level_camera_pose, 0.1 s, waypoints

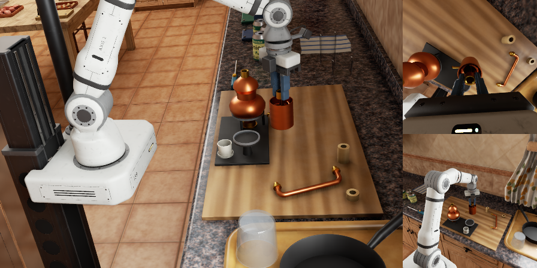R 146 597 1221, 1 100 0, 55 0 -83, 24. Camera 784, -6 50 87, 99 11 0
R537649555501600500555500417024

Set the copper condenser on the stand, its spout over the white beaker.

R531648554500600500573500432014
